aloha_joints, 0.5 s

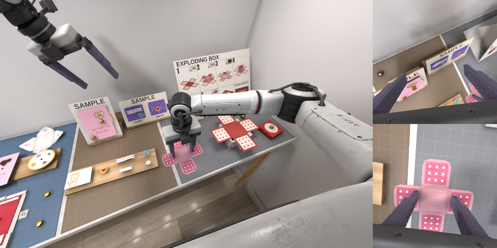R joints 74 27 -90 98 -105 84 68, 438 -89 13, 1 0 -100, 7 -100 0, 74. L joints 108 20 -109 41 -55 78 7, 672 165 263, 19 -33 -93, -22 -93 28, 128. Torso joints 359. Base. Head -16 48. Camera 145 -22 524, 64 -18 -74, -28 -96 0
[1.892, 0.346, -1.905, 0.713, -0.954, 1.362, 0.122, 1.00, 1.297, 0.478, -1.575, 1.716, -1.840, 1.475, 1.179, 0.57, 0.359, 0.000, 0.000, 0.000, -0.279, 0.839]

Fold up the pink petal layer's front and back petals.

[1.892, 0.344, -1.905, 0.710, -0.954, 1.363, 0.121, 1.00, 1.255, 0.567, -1.604, 1.997, -1.897, 1.500, 1.374, 0.57, 0.359, 0.000, 0.000, 0.000, -0.278, 0.839]
